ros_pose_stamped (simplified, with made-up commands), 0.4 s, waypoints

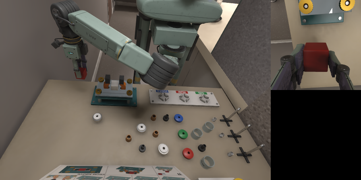R 361 -442 146, 0 -1 -100, 100 -8 0, 39. Base. Camera 862 -238 571, -68 8 -73, 2 100 9
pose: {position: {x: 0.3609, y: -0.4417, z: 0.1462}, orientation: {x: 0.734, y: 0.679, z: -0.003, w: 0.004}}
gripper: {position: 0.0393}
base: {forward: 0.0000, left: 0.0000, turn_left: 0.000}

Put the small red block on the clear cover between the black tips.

pose: {position: {x: 0.3883, y: -0.2951, z: 0.2224}, orientation: {x: 0.707, y: 0.707, z: 0.000, w: -0.004}}
gripper: {position: 0.0336}
